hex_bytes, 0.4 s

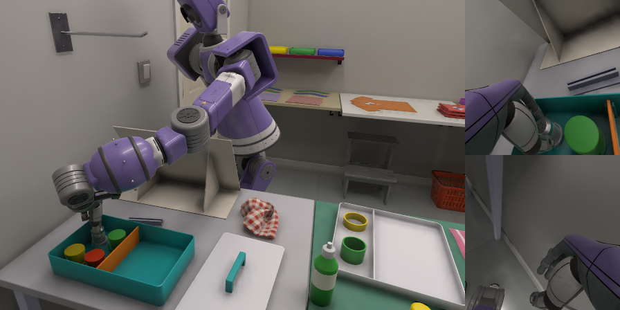R -224 704 1271, 40 92 4, -91 40 -8, 30, tips 15 24 124, 21 69 126, 4 69 125, -12 70 122. L -348 517 675, 0 100 1, 31 1 -95, 15, tips 15 -27 124, 15 -68 125, 7 -45 63, -10 -43 56. Base. Camera 1388, 1 40 92, 100 -2 0

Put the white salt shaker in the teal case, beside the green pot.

800800800800800800AFF80080080080080080080080080080080080080680280F800800800CC57E59358537D16D384F800800800800800800800800800
